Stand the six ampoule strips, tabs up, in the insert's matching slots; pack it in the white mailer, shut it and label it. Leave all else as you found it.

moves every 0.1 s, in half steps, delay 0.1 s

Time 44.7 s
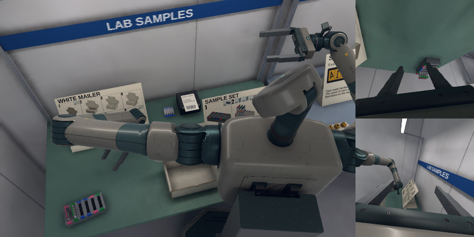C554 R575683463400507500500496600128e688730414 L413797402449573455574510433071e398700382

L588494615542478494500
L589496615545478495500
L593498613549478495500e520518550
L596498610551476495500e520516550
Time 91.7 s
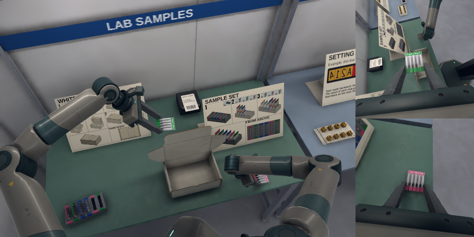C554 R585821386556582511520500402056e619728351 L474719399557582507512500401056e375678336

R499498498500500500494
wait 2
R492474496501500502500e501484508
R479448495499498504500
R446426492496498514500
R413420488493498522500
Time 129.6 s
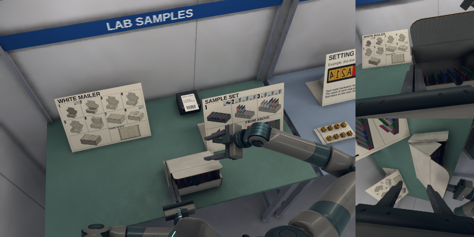C554 R515758390440579515503522402075e629715348 L482793377477511597597499523002e414770307

R466542446491472480500
R485546465496486489500
R498546475
R503542473
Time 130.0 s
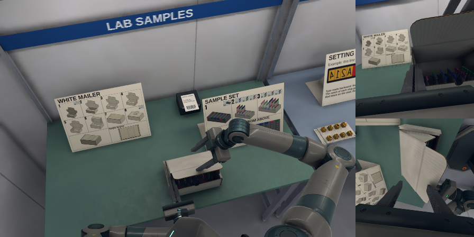C554 R508765382448586502521515404075e623718353 L482793377477511597597499523002e414771307

R505542473
R503546473
R504550482500500500500
R500552489
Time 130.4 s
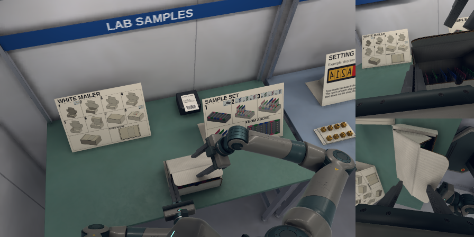C554 R509772378449586502522515404074e624722350 L482794377477511597597499523002e414771307

R501552502
R497550510
R497540510
R498526507
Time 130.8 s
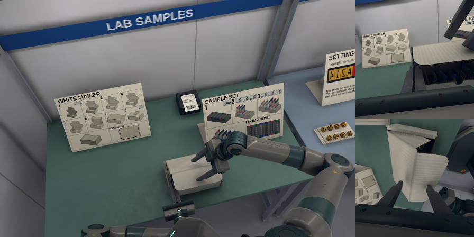C554 R509780379448586502522515404075e623725349 L482794377477512597597499523002e414771307

hold
hold
hold
L497498499500498500522
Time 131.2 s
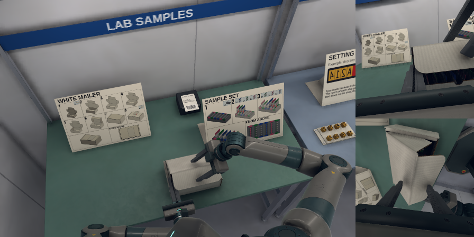C554 R509782379448586501522515404075e623725349 L482794377477512597597499523002e414770307

hold
L499498498
hold
hold
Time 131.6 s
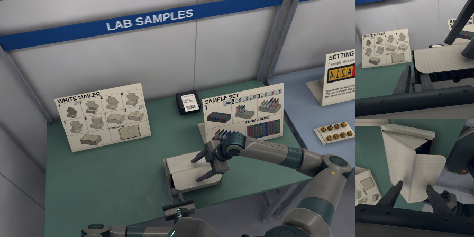C554 R509782379449586501522515404075e623726349 L482794377477512596597499524024e414771307

L504496475e503516478
L510494450e506536445
L498490439491502499500e488540426
L471486453477504500500e463526430
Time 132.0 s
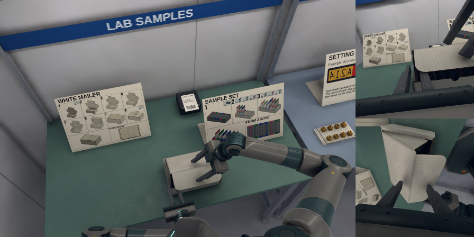C554 R509782379449586501522515403075e623726349 L483793373477513596597499524024e414775300

L435486491460504495500e433502449
L404490530445502490500
L394496559438496475500
L397500575436490463500
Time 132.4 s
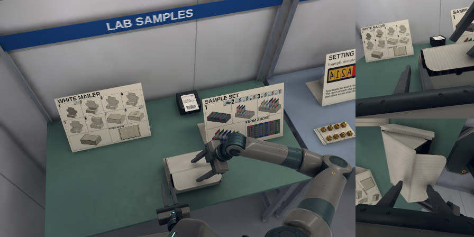C554 R509782379449586502522515404075e623726349 L472792372479536591598502522024e401773295

L419508582438482452500e453452546
L446516587443476446500e483460555
L475522592447470440500e515472560
L499524594452464436476e541482562
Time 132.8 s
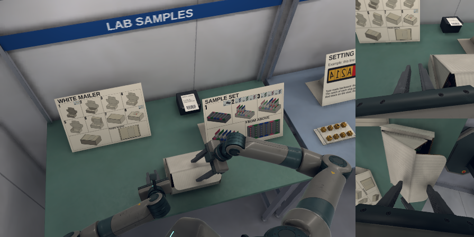C554 R509782380449586502522515404075e623726349 L459794387485570569593486534024e397766303

L514518595456460435500e559484564
L521510594458456436500e569480569
L525502595461456437500e575472575
L532496595460454440500e580462582
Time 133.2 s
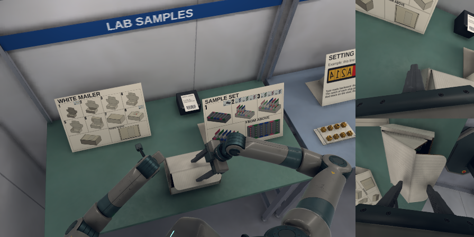C554 R509782380449586502522515404075e623726349 L461797404501589546573468561000e408763314

L550498588458454443500
L574504576455456444500
L602516553451458445500
L621528531447462447500
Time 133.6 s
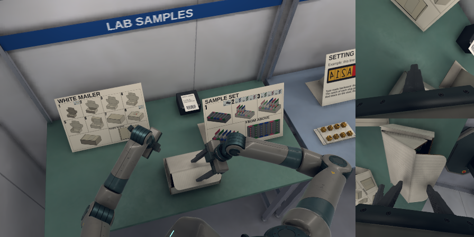C554 R509782380449586502522515403075e623726349 L470798418523594524542468585000e424755328

L625532511448470455500
L615532495452478462500
L602530489459484468500
L582526479468488475500
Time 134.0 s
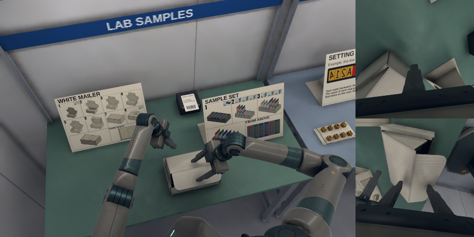C554 R509782380448586502522515403075e623726349 L490803421545589501520488597000e441745338

L560518470478492485500
L536514464488496491500
L519510459
L509506465
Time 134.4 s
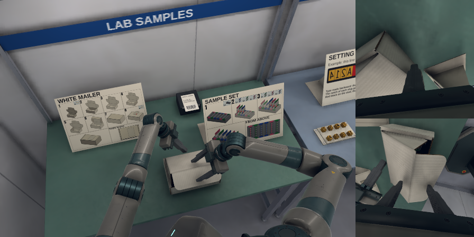C554 R509782380448586502522515403075e623726349 L500807417553584492515500599000e446744338

hold
hold
hold
hold
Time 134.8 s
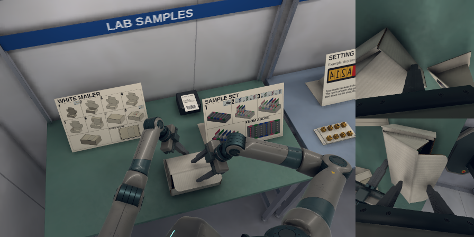C554 R509782379449586501522514403076e623726349 L501807414554584493515499599000e445748336

R496504506
R496512512
R495516517
R495518521
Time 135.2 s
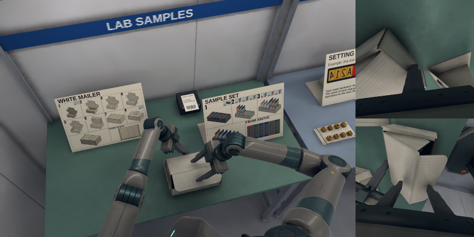C554 R509784380449586501522514403076e622726349 L501807414554584493515499599000e445748336

R495518521
R495520521
R495520521
R496522518
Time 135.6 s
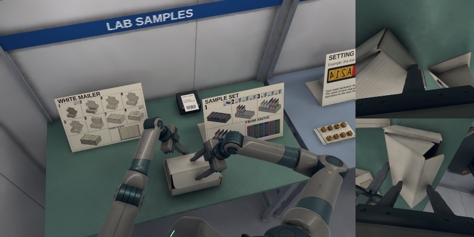C554 R508787384448586501522514403075e621728350 L501807414554584493515499599000e445748336

R495522517
R496522514
R497522510
R499524504
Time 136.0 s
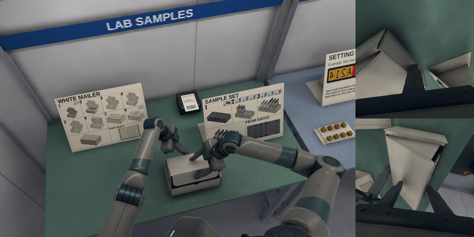C554 R507791386449586501522514403076e619729350 L501807414554584493515499599000e445748336

R499524498
R502522493
R502516493
hold
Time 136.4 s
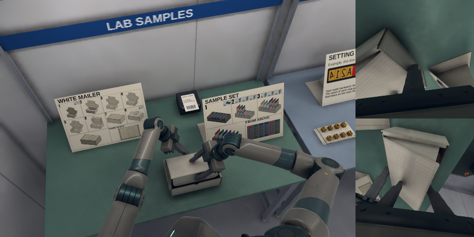C554 R508794386448585502522516404076e620731349 L501807414554584493515499599000e445748336

hold
hold
hold
R502504489497500499534
R504504482
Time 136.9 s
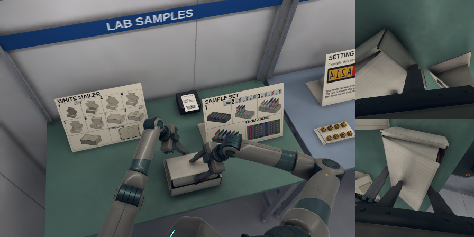C554 R508794385448585503522517404076e620731348 L501807414554584493515499599000e445748336

R506500475
R505498473
R504506475
R502516480
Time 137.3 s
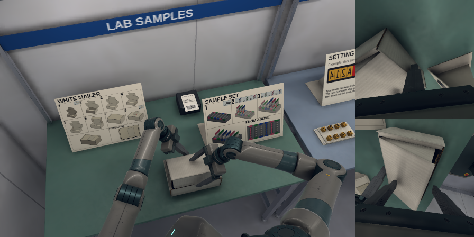C554 R509795382448586502522515404110e622731347 L501808413554584492515500599000e445748335

R499524485
R501532485
R500532487
R500530489
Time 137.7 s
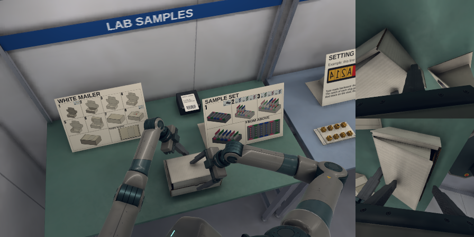C554 R509798380448585503522516404110e622733345 L501807413554584492515500599000e445748336

R499528492
R499526492
hold
hold
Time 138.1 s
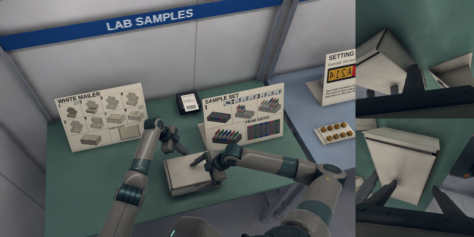C554 R509803380448585503522516404111e622735344 L501807413554584492515500599000e445748336

hold
R498476494 L495478510
R499448496e502474516 L493456522
R500428517503502497500e499464526 L489422527
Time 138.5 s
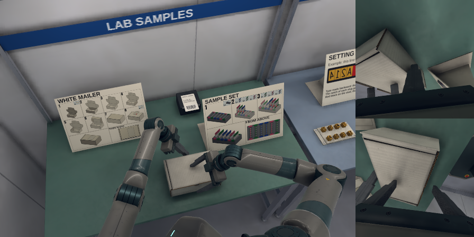C554 R509802379448585502522516404110e622733345 L501806414554584492515500599000e445745337

R501428544507506495500 L481406519505504502500
R502448582515512495500 L446414511522512507500e451504498
R502466614523518492460 L407436501541520513540e418538472
R499480636528522488460 L372458492554528521540
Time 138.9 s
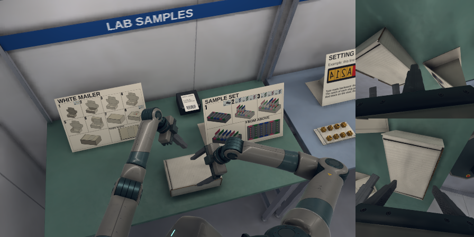C554 R510791388450586509518520404108e621729349 L496792419551586496519494598000e439745338

R495484646533524484460 L359466484561534527540
R491484649536524481460 L355470479561538534540
R488484651538526476500 L357470472558540539540
R488488651541526473500 L357470468556540544500
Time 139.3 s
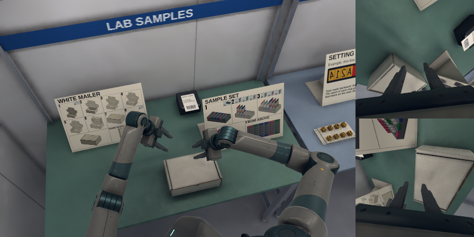C554 R510789413461587530508536407030e611729357 L473786417539590518540466585079e418755327

R492498651542526470500 L358470463551540548500
R500512649546524467500 L357468462546538552500
R507526646546524462500 L358464463542538553500
R512542640547524460500 L358464463537536557500e376478438
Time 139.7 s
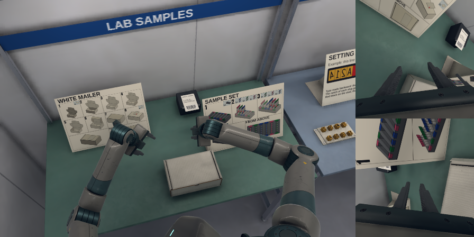C554 R509789438482582554504555417030e595732364 L449781412520590540568458561080e397757316

R510552635547524460500 L358460463533534558500e379468439
R509564626545522461500 L358456463527532558500e384458441
R505570615544518461500 L360452465523532558500e391452443
R502552578532512472500 L362448468516530558500e398444447
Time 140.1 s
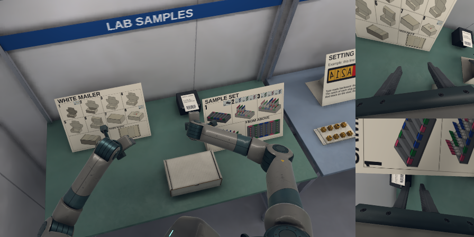C554 R511799462508568573508573432030e574738367 L425775407500583555589475538080e376751305

R501528538 L368446470512526553500
R503506509508502493500 L405458478507518538500
R504500499 L450476486
L487490494501502508500
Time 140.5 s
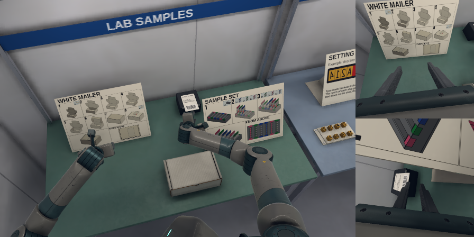C554 R511804469517558580514579440030e566741367 L405767403486577562597499523080e364743298

hold
hold
hold
hold
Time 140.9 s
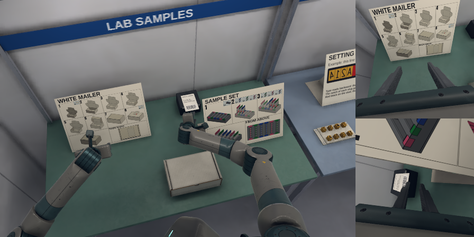C554 R511804469518558580514579440030e566741367 L404767403485577562597501523080e364743298

hold
R504496499
hold
hold
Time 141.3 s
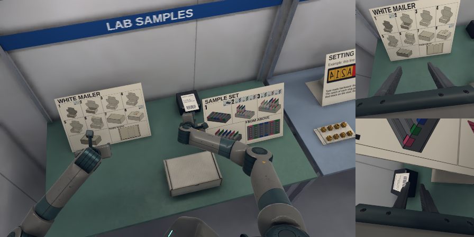C554 R511804469517558580514579440030e566741367 L404767402485577562597500523080e364743298

hold
hold
R496496518501502502500
R491496541
R488496555
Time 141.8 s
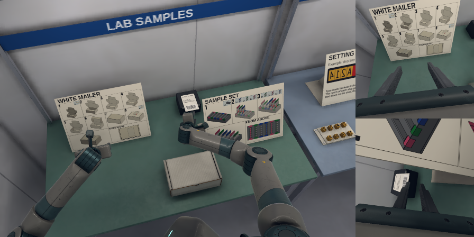C554 R511804471518558580513579440030e563740368 L404767402485577562597500523080e364743298

R487498553 L501498497
R489498542
R492496531
R498496518
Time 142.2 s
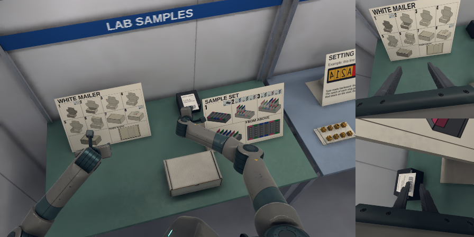C554 R509804480518558579513579440030e555738369 L404767403485577562597500523080e364743298

hold
hold
R501498497500500500470
hold
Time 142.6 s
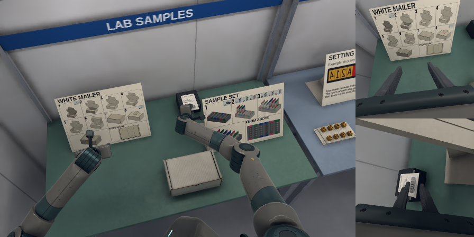C554 R509804482518558580513579440028e554738370 L404767402485577562597500523080e364743298

hold
hold
hold
hold
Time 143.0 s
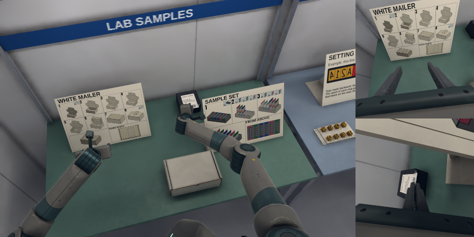C554 R509802481518556581513580441003e554738370 L404766402485577562597500523080e364743298

hold
hold
R501502502 L548514509484502478500
R499492504 L596528513466502459500
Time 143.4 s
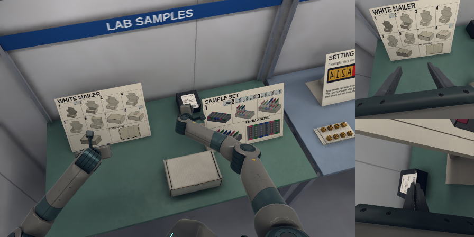C554 R509802481518556581513580441003e554738370 L405767402486578561597499523080e365743299

R498480507e495480510 L638536506450500441500
R499476504e498478513 L652534491444496439500
R499466504 L653530477443490440500
R498448507 L649530471441484442500
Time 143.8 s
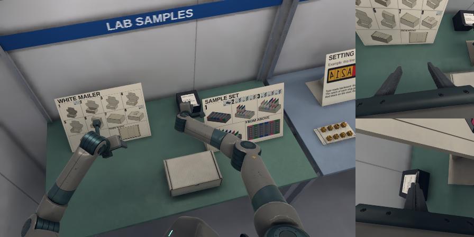C554 R508798483518558580513579440000e555735371 L428774402515593535592474530080e378746312

R500434506 L644536470439478447500
R500428500 L640542476436472452460e597510563
R508434474 L639548485435468459460e599504563
R516446443501498502500 L637548492433464466460e602498561
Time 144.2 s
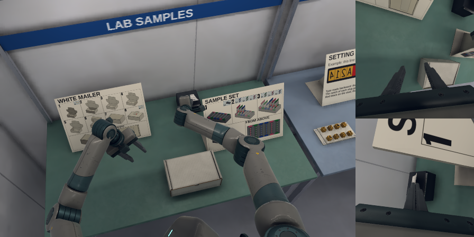C554 R508787483518558580513579440000e559730374 L452781398539592504577465554040e394749322

R514452421501482504500 L640542493431460473460e600488562
R506454415500464506500 L641530490431458480500e602482561
R495458419503444508500 L643510490434456487500
R485462427504430511500 L636496488438458492500
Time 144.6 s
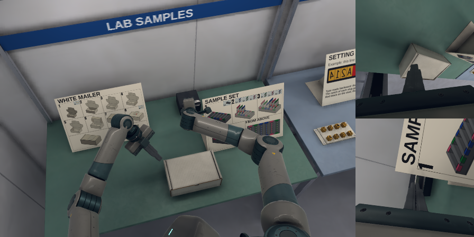C554 R509780471503558582520580443000e580729371 L476787397553582479557485581000e412747332

R479464429507422514500 L597488491458470496500
R478462425510420516500 L551492495478484499500
R478462414514418516500
R480464401519420517500
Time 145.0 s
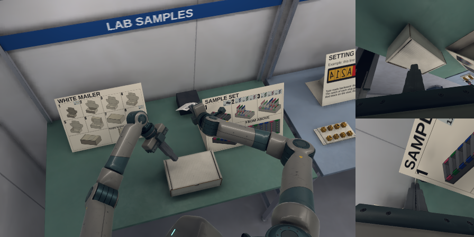C554 R506774459463552577536584460000e603725364 L488786396557577471546500589000e422746336

R491474384521426518500
R503488372522436515500 L499498496
R517510369522458509500e581526423
R526530376518482504500
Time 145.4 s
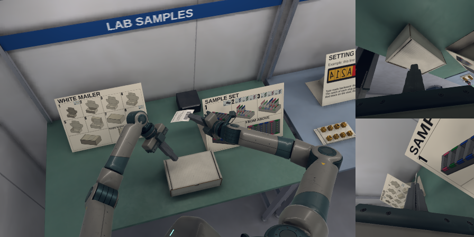C554 R506771440433539564539591485000e621723352 L488786396557577471545500589000e422746335

R530542392515510499500
R529544407509534497500
R528540418505552496500
R525530426501568497500
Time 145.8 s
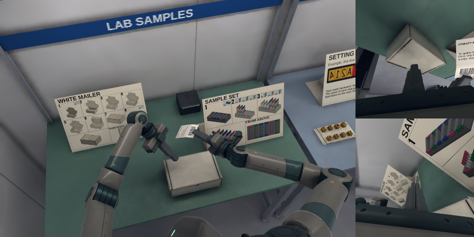C554 R511779423443536573539591486000e625739337 L488786396557577471545500589000e421746335

R521522429498578501500
R518514432497582503500
R515508433496584506500
R511504435494586508500e337624460
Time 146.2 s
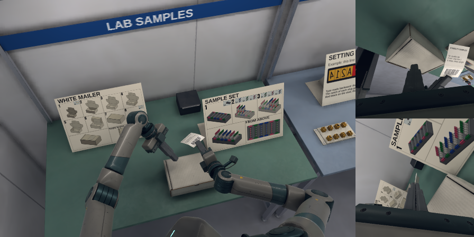C554 R514782412479537590528591469000e610761328 L488786396557577471545500589000e422746335

R503500425494578508500
R487494403496560508500
R471488383498538505500
R456482371499520503500e395564425
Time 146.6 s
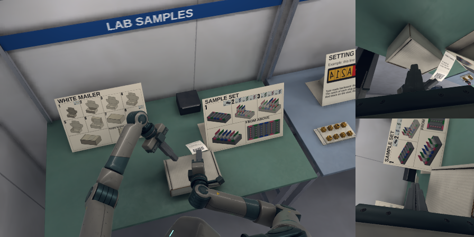C554 R513781398510540591511591459000e586777320 L488786396557577471545500589000e422745336

R455478386e409558411
R469484424e435542430
Re465520461
hold
